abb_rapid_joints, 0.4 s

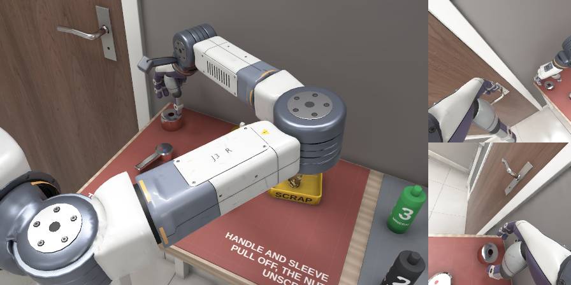R joints 101 37 -99 100 95 -49 5, 558 -46 930, 0 0 -100, 53 85 0, 68, tips 15 5 124, 24 88 125, 6 88 125, -10 40 66, -21 39 59. L joints 129 41 -78 106 96 -103 66, 452 142 1217, 0 0 -100, -100 0 0, 96, tips 15 12 123, 21 -106 124, 4 -106 125, -13 -107 122, -28 -104 102. Torso joints 592. Camera -84 -478 1487, 67 32 -67, 45 -89 3
T_ROB_R: MoveAbsJ [100.9,37.4,-98.8,100.2,95.1,-49.4,5.3], vmax, fine, tool0;
T_ROB_R: g_MoveTo 68.4;
T_ROB_R: Set_thumb [14.6,4.8,124.3];
T_ROB_R: Set_index [24.1,88.4,125.4];
T_ROB_R: Set_middle [6.0,88.0,125.2];
T_ROB_R: Set_ring [-10.1,40.4,66.0];
T_ROB_R: Set_little [-21.0,39.2,59.3];
T_ROB_L: MoveAbsJ [129.3,41.0,-77.5,106.2,95.7,-102.9,66.1], vmax, fine, tool0;
T_ROB_L: g_MoveTo 96.0;
T_ROB_L: Set_thumb [15.1,12.0,123.1];
T_ROB_L: Set_index [21.1,-105.7,124.2];
T_ROB_L: Set_middle [4.0,-106.2,125.3];
T_ROB_L: Set_ring [-12.5,-106.9,121.6];
T_ROB_L: Set_little [-28.1,-104.4,102.2];
Set_torso [592.1];

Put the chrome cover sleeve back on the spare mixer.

T_ROB_R: MoveAbsJ [99.2,37.1,-99.1,99.8,94.3,-48.4,3.9], vmax, fine, tool0;
T_ROB_R: g_MoveTo 68.9;
T_ROB_R: Set_thumb [14.7,4.9,124.3];
T_ROB_R: Set_index [24.0,88.5,125.4];
T_ROB_R: Set_middle [6.0,88.2,125.2];
T_ROB_R: Set_ring [-10.5,40.8,65.1];
T_ROB_R: Set_little [-21.5,39.3,58.9];
